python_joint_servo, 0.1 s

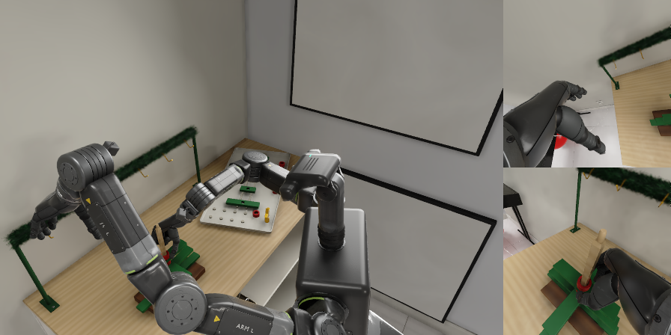R joints 96 35 -77 108 62 -71 86, 537 -25 163, 1 43 -90, 100 -3 0, 22, tips 15 21 124, 15 73 126, 7 43 74, -10 40 66, -22 39 59. L joints 125 15 -47 43 52 -110 18, 594 203 479, 0 0 -100, -100 0 0, 96, tips 15 12 123, 21 -106 124, 4 -106 125, -13 -107 122, -28 -104 102. Torso joints 215. Base. Camera 90 654 1031, 18 -79 -58, -98 -21 -2
right.servo_j([1.680, 0.617, -1.349, 1.891, 1.083, -1.234, 1.497])
right.gripper.move(0.022)
right.move_thumb(0.015, 0.021, 0.124)
right.move_index(0.015, 0.073, 0.126)
right.move_middle(0.007, 0.043, 0.074)
right.move_ring(-0.010, 0.040, 0.066)
right.move_little(-0.022, 0.039, 0.059)
left.servo_j([2.189, 0.257, -0.816, 0.748, 0.914, -1.919, 0.316])
left.gripper.move(0.096)
left.move_thumb(0.015, 0.012, 0.123)
left.move_index(0.021, -0.106, 0.124)
left.move_middle(0.004, -0.106, 0.125)
left.move_ring(-0.013, -0.107, 0.122)
left.move_little(-0.028, -0.104, 0.102)
torso.move(0.215)
base.move(0.000, 0.000, 0.000)

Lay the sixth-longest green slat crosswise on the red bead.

right.servo_j([1.697, 0.656, -1.328, 1.903, 1.120, -1.249, 1.473])
right.move_thumb(0.014, 0.021, 0.124)
right.move_middle(0.007, 0.043, 0.073)
right.move_ring(-0.010, 0.040, 0.065)
right.move_little(-0.021, 0.039, 0.059)
